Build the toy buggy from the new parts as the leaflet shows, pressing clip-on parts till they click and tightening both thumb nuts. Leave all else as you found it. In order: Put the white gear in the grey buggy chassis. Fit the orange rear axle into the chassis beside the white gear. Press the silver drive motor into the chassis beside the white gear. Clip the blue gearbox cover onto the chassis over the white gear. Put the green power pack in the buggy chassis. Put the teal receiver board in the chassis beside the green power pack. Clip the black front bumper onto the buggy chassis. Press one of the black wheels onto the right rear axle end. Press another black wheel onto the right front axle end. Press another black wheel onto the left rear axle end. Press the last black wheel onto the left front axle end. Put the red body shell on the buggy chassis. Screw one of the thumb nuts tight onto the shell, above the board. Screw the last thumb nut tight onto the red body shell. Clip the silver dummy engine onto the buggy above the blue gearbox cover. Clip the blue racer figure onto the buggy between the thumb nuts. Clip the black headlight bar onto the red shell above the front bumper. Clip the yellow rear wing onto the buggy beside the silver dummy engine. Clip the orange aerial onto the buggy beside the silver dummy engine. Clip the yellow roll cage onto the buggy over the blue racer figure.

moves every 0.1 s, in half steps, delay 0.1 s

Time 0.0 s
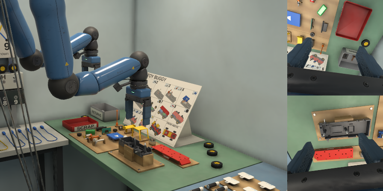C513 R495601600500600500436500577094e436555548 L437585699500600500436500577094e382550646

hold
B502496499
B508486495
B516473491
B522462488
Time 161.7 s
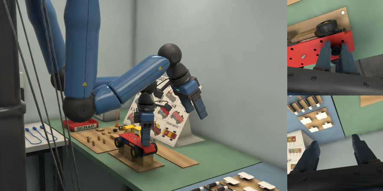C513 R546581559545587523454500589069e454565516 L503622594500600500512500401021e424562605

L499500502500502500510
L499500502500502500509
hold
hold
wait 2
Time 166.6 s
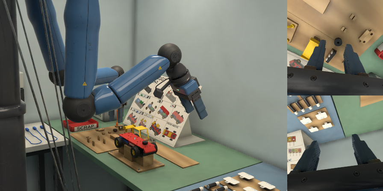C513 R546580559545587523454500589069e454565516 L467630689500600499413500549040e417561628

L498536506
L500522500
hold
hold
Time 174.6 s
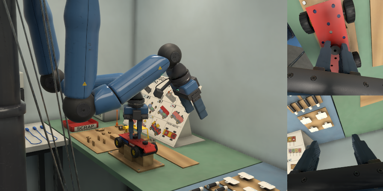C513 R546580559545587523454500589069e454565516 L493621609500600500600500504021e413564608

L500502500500612500500
L500502500500614500500
L500502500500612500500
L500502500500604500500
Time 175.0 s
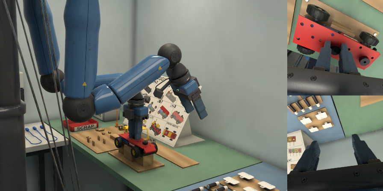C513 R546580559545587523454500589069e454565516 L493621609500600500568500427021e413564608

L500502500500566500500
hold
hold
hold
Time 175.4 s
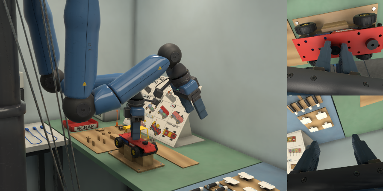C513 R546580559545587523454500589069e454565516 L493621609500600500525500403021e413564608

L500502500500500500510
L500502500500500500509
hold
hold
L500500500500474500500
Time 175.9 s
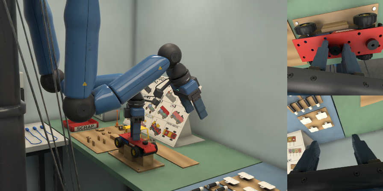C513 R546581559545587523454500589069e454565516 L493622609500600500525500403030e413564608

L498498499500426500500
L500498500500394500500
L500500500500386500500
L500500500500384500500
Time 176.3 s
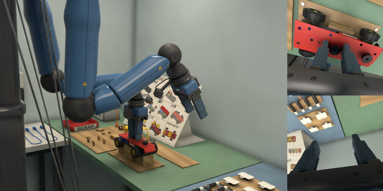C513 R546580559545587523454500589069e454565517 L493622609500600500575500434030e413564608

L500500500500384500500
L500500500500384500500
L500500500500384500500
L500500500500384500500
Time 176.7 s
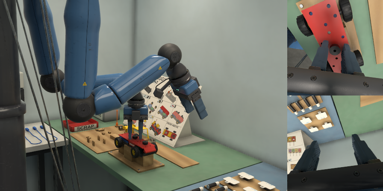C513 R546580559545587523454500589069e454565517 L493622609500600500599500517030e413564608

L500498500500384500500
L498498499500384500500
L498500499500384500500
L500500500500384500500
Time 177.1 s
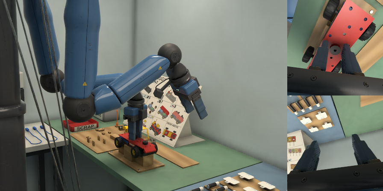C513 R546580559545587523454500589069e454565517 L493621609500600500549500587030e413564608

L500500500500384500500
L500500500500384500500
L500500500500384500500
L500500500500384500500
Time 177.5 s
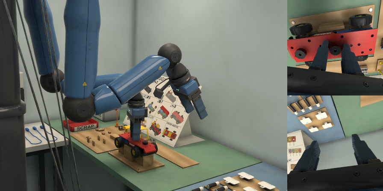C513 R546580559545587523454500589069e454565516 L493622609500600500463500593030e413564608

L500500500500384500500
L500498500500384500500
L499498502500384500500
L500500500498384499500
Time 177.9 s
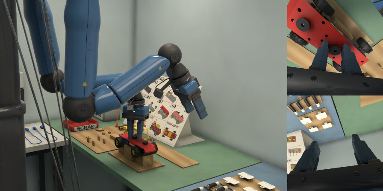C513 R546580559545587523454500589069e454565516 L493621609500600500404500529030e413564608

L500500500500384500500
L500500500500384500500
L500500500501384498500
L500500500500384500500
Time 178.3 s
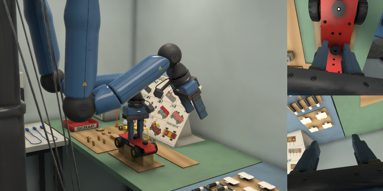C513 R546580559545587523454500589069e454565516 L493622609500600500418500443030e413564608

L498498499500384500500
L500498500500410500470
L500500500500458500500
hold
